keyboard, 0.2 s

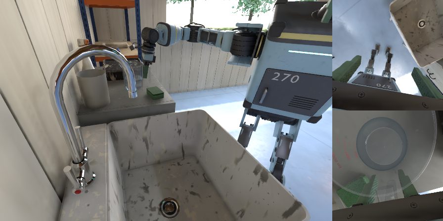R -114 296 884, -16 99 -5, -20 2 98, 44. L 430 -6 403, 0 100 0, -89 0 45, 110. Camera 728, 1 52 86, 100 -3 0

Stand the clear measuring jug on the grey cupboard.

R> d2 r15 z9
